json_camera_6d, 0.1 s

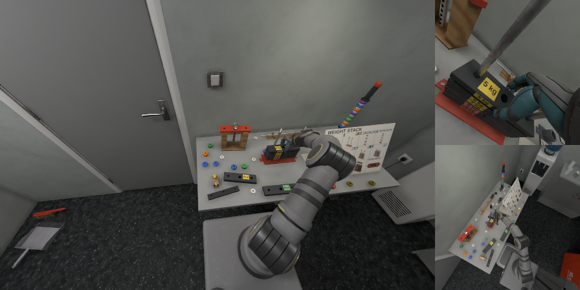R 407 16 885, -2 65 76, -4 -76 65, 42, tips 13 15 105, 19 68 106, 4 71 105. Base. Camera 790, 0 -66 -75
{"arm": {"position": [0.407, 0.016, 0.885], "rotation": [-0.999, 0.016, -0.037, -0.036, -0.760, 0.649], "gripper": 0.042, "thumb": [0.013, 0.015, 0.105], "index": [0.019, 0.068, 0.106], "middle": [0.004, 0.071, 0.105]}, "base": [0.000, 0.000, 0.000]}

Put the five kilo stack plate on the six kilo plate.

{"arm": {"position": [0.407, 0.019, 0.888], "rotation": [-0.999, 0.016, -0.037, -0.036, -0.761, 0.648], "gripper": 0.028, "thumb": [0.017, 0.049, 0.092], "index": [0.018, 0.045, 0.101], "middle": [0.004, 0.059, 0.103]}, "base": [0.000, 0.000, 0.000]}
